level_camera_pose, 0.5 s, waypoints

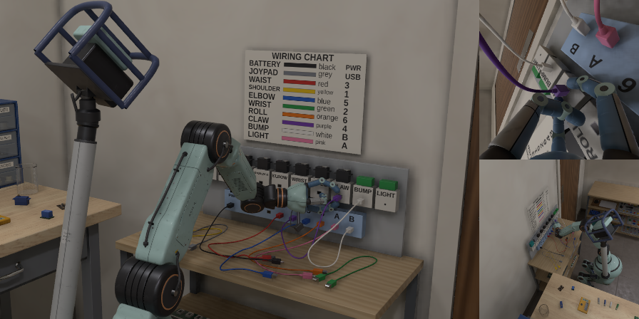R 296 488 1662, 100 0 2, -2 0 100, 34, tips 0 28 102, 21 11 145, -21 11 145. Base. Camera 652, 0 22 98, 100 -1 0
R574622665600500502498500600034t500500500i500500500m500500500 B500500500

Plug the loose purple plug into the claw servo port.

R573622663600500502498500600033i499500501m501500501
